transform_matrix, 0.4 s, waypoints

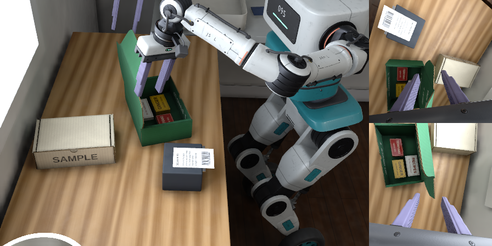R 604 -168 254, 24 12 -96, 94 -27 20, 54. L 603 162 252, 24 -12 -96, 94 28 20, 54. Base. Camera 829 1148 1024, -24 -71 -66, -96 29 3
right matrix: 0.239 0.941 0.242 0.604 0.955 -0.273 0.117 -0.168 0.176 0.203 -0.963 0.254; gripper: 0.054
left matrix: -0.245 0.940 0.238 0.603 0.953 0.278 -0.117 0.162 -0.176 0.199 -0.964 0.252; gripper: 0.054
base: 0.000 0.000 0.000

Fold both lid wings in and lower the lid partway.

right matrix: 0.239 0.941 0.241 0.614 0.955 -0.273 0.117 -0.165 0.176 0.203 -0.963 0.228; gripper: 0.051
left matrix: -0.245 0.940 0.238 0.612 0.953 0.279 -0.116 0.160 -0.176 0.199 -0.964 0.227; gripper: 0.050
